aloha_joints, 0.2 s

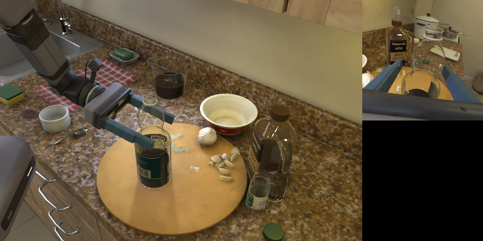R joints -61 29 130 93 -76 156, 448 160 176, 87 -43 -24, -44 -90 3, 96. Torso joints 869. Camera 470 -424 655, 4 79 -61, 100 -4 1
[-1.072, 0.500, 2.270, 1.625, -1.327, 2.727, 0.75, 0.869]

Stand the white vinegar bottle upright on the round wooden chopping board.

[-1.080, 0.440, 2.278, 1.658, -1.305, 2.677, 0.75, 0.869]
